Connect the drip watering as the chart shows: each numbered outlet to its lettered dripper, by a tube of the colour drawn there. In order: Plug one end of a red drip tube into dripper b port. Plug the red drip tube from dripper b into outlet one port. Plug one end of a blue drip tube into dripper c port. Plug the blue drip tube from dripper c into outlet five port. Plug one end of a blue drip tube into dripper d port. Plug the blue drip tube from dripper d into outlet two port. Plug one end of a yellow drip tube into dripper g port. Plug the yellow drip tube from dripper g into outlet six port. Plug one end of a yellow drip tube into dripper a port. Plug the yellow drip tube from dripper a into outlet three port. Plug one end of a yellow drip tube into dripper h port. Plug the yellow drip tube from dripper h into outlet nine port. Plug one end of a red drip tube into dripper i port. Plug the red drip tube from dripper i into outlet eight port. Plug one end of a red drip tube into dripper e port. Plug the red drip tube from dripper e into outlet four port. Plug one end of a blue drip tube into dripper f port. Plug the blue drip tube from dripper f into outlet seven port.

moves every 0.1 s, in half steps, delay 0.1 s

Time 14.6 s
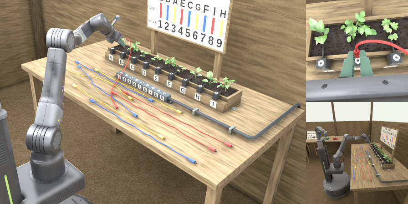C530 R465683730548572551572501431010e406635614

R495520494
R499518496
R499516498
R501516498
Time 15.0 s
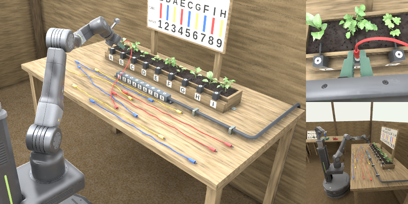C530 R464688730548572551572500431010e406635614

R501514498
R501514496
R501518496
R501522498
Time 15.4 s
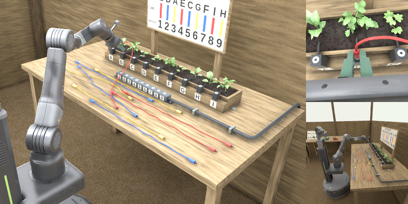C530 R464690730548571552572501431010e406635614

R501524498
R501526498
R501524498
hold
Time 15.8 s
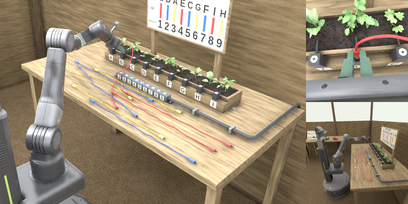C530 R464691730549570552572501431010e406635614

R501508498
R501498498
R501496496
hold
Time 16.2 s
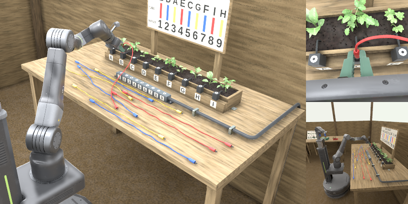C530 R464691730548572551572501431010e406636615

hold
R499496496500500500514
hold
hold
hold
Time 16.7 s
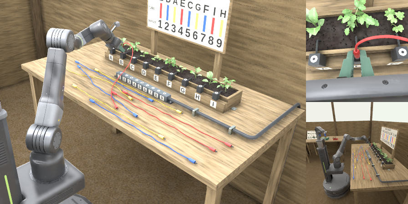C530 R464691730548572551572501431024e406635614

R499496498
R496490493
R486478483
R476464474498498499500
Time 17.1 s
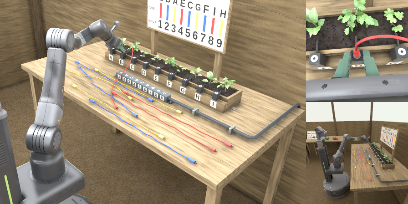C530 R464690729548572551572501431024e405634613

R468454459491496502500
R465452443484492504500
R467454428475486505500
R472464412467480507500
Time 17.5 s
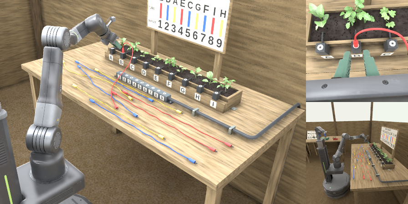C530 R457681719545576547575496434024e402628604

R482478401458476508500
R492494389447472509500
R500508381440468511500
R503516378438466513500
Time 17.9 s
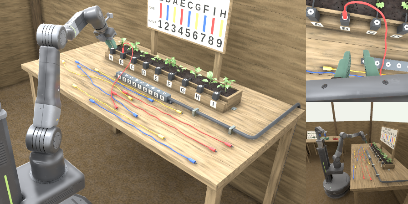C530 R454678695531592522588480458024e402625596

R506518375436464512500
R509522373436464512500
R509526371436466512500
R510526369436466510500
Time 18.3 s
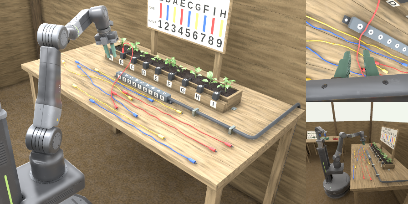C530 R455682672523597491596476488024e404624593

R512528370436466510500
R514532371438466511500
R513540374443470510500
R511544380450474508500
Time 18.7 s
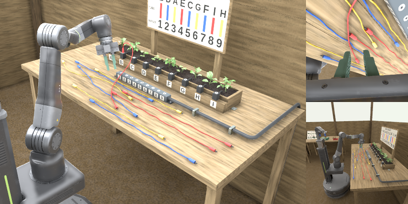C530 R458688645523586455597486522024e405622589

R512546397460478507500
R511544416471484506500
R506538437480488504500
R504528459487492502500
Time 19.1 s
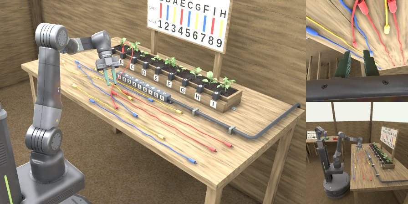C530 R460698625527574438593498538024e405621586

R503518476
R501508490498500499500
hold
hold
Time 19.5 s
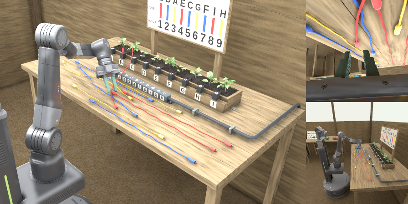C530 R460701621528571435592500540024e405621586

hold
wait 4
R502504492
R508510481
R516518469
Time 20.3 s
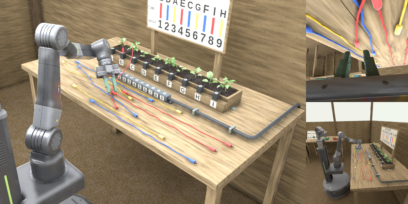C530 R461702620528571435592500540024e405621585

R520524460
R520532456
R520534456
R517532465
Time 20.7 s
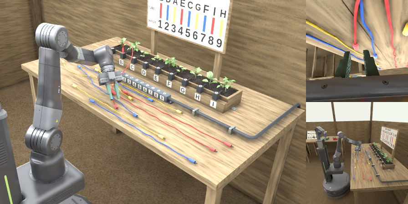C530 R465709611528571435592500540024e406621583

R511526476
R504518487
R502510492
R501504498
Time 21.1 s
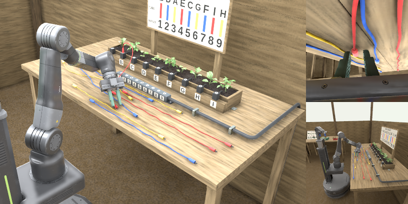C530 R467713608528571435592500540024e407621583

hold
R498500499500500500476
hold
hold
hold
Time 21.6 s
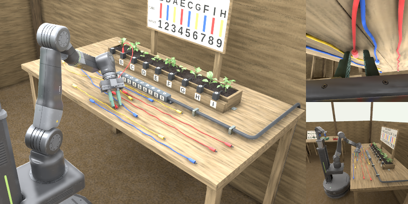C530 R467713608528571435592500540020e407621583

hold
hold
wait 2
R500490500502500499500
R500478506504502499500
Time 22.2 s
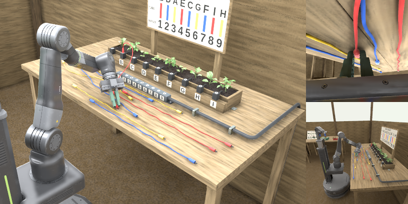C530 R467712608528571436592499540011e407621583

R499464516511508497500
R498454529520512496500
R497440543533518495500
R497430558542522494500
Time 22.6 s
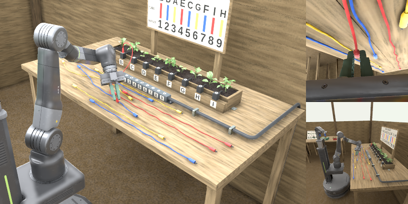C530 R467703614525579445595492531011e405619578

R497426572551528490500
R498428583557532490500
R500432592560534489500
R500438598562534489500
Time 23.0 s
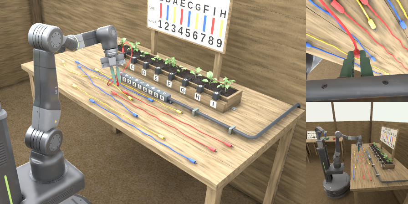C530 R466686634523595479597477498011e402617572

R499448606564534490500
R500458611564534490500
R502470618564536488500
R503478622564536488500
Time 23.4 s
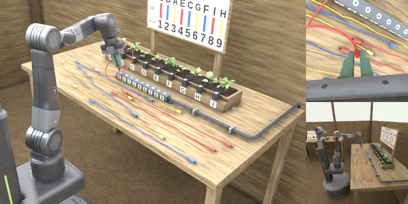C530 R466679655528595512592477467011e401617570

R503486622562534489500
R503496616558530488500
R502512599552526488500
R500530577542522492500
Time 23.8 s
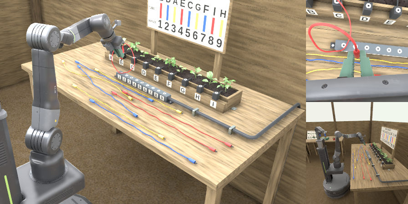C530 R467677679541581541579490440011e401618574

R499550552533516493500
R497566530523512494500
R495568509513506498500
R494564498506502500500
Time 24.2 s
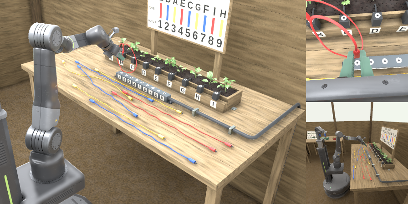C530 R467689687548572550573499431011e401619579

R497548495
R497532497502500499500
R499516498
hold
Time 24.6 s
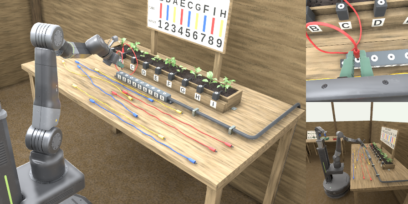C530 R466697687549571551572500431011e402619581

hold
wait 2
R499508498
R499516498
R499518498
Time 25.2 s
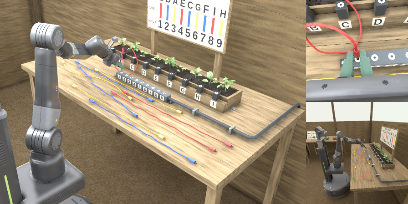C530 R466698686549571551572500431011e402620581

R501514498
R501514498
R501516498
R501520498
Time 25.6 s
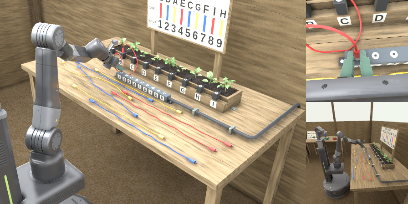C530 R466701686549570552572500431011e403620582

R501522498
R501524498
R501526498
R501520498
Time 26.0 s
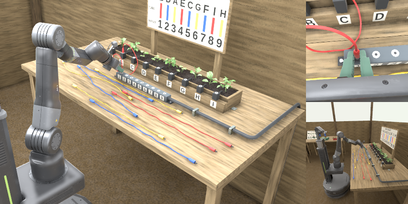C530 R466703686549569552573500431011e403620583

R501518498
R501508498
R501500498
R501498498
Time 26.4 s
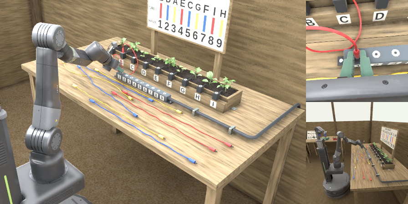C530 R466703686549570552573500431011e403620583

hold
hold
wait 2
R501496498
hold
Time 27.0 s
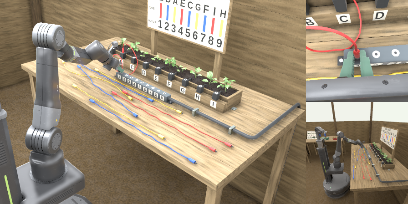C530 R466703686548571551572500431011e403620583

hold
R501496498500500500514
hold
hold
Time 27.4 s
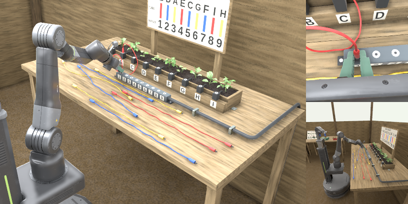C530 R466703686548571551573500431011e403620583

hold
hold
hold
R499496496
R494490492
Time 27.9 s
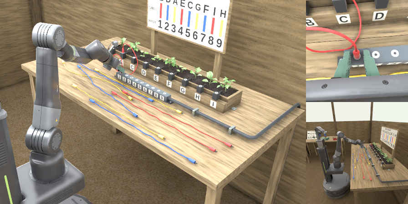C530 R466703686548571551572500431025e403620583

R486480485500502500500
R478468477501504502500
R468456467500506506500
R458448465500510513500
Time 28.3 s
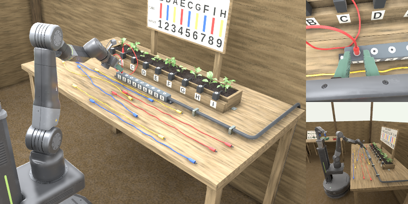C530 R462696682548572550571502429025e400618576

R455446468502516521500
R453450477503522530500
R453458490503530539500
R453470505503536547500
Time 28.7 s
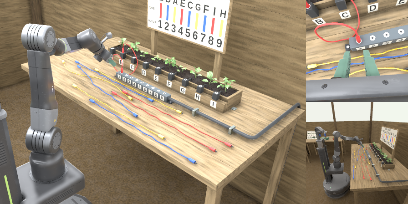C530 R453687677542578546560514421025e397617568

R456478514503540551500
R458482521505542554500
R459484525504542556500
R458486527504542556500
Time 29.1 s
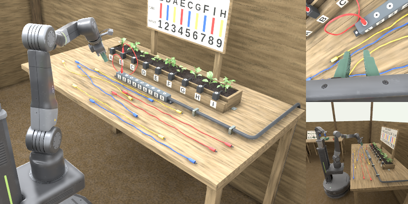C530 R444682680523589539525533409025e398618573

R458490527504542556500
R458492527506542556500
R457496527506542556500
R456498529505542554500
